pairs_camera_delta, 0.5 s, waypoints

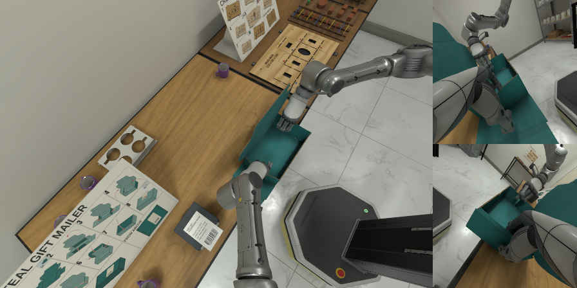R 308 -85 874, -1 37 93, -55 77 -31, 11, tips 17 42 132, 25 70 135, 7 69 134, -10 67 130. L 181 131 792, 29 29 91, -57 82 -8, 29, tips 15 -19 122, 16 -82 123, 7 -47 80, -11 -43 71. Base. Camera 1548, -4 -41 -91

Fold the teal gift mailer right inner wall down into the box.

R: position x=+0 y=-3 z=-2 rotation rx=+0.0 ry=+0.1 rz=+0.1 grip=-11 thumb thumb_x=-8 thumb_y=+18 thumb_z=-7 index index_x=-2 index_y=-18 index_z=-6 middle middle_x=-1 middle_y=-9 middle_z=-4 ring ring_x=+0 ring_y=-5 ring_z=-2 | L: position x=+1 y=+4 z=+5 rotation rx=-0.8 ry=+0.5 rz=-0.2 grip=-1 thumb thumb_x=+0 thumb_y=+0 thumb_z=+0 index index_x=+0 index_y=-1 index_z=+0 middle middle_x=+0 middle_y=+1 middle_z=+2 ring ring_x=+0 ring_y=+0 ring_z=+1 | base forward=+0 left=+0 turn_left=+0.0
